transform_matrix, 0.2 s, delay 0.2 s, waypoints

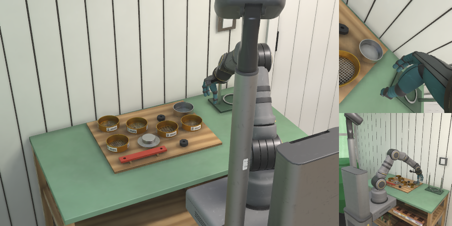R 564 -116 98, 0 0 -100, 100 -3 0, 54, tips 13 4 104, 18 71 105, 3 71 105. Base. Camera -917 750 1096, 77 -36 -53, -43 -90 -1
matrix: 0.028 1.000 -0.002 0.564 1.000 -0.028 -0.004 -0.116 -0.004 -0.002 -1.000 0.098; gripper: 0.054; thumb: 0.013 0.004 0.104; index: 0.018 0.071 0.105; middle: 0.003 0.071 0.105
base: 0.000 0.000 0.000

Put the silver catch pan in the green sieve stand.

matrix: 0.023 1.000 0.003 0.568 1.000 -0.023 0.002 -0.107 0.002 0.003 -1.000 0.118; gripper: 0.081; thumb: 0.013 -0.014 0.101; index: 0.018 0.092 0.102; middle: 0.003 0.092 0.103
base: 0.000 0.000 -0.001
